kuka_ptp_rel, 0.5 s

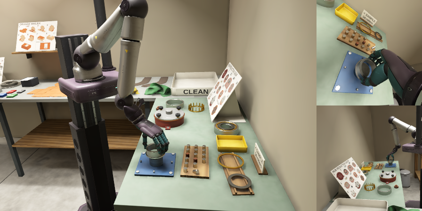R joints -19 57 -14 128 -29 -47 13, 418 90 935, 0 0 -100, 87 50 0, 69, tips 15 5 125, 22 90 125, 4 90 125, -13 83 122, -28 86 109. Torso joints 879. Base. Camera 1113 -409 1461, -74 56 -37, 62 78 -6

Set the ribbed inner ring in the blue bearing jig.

PTP_REL {A1 -0.44, A2 4.03, A3 -0.01, A4 -2.02, A5 1.44, A6 -1.87, A7 -0.35}
GRIP(54.5)
